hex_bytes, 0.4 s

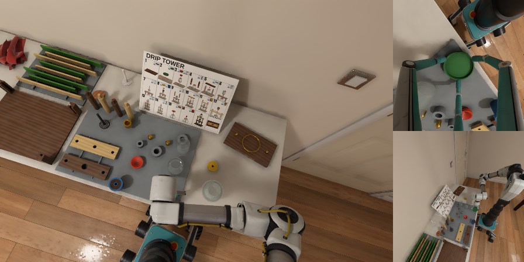R -30 974 83, 0 100 0, -100 0 -10, 76, tips 0 -43 199, 39 23 199, -39 23 199. Base. Camera 1001, 10 92 37, 99 -10 0

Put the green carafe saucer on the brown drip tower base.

8017FE6F0800800800A74800800800800800800800800800800800800
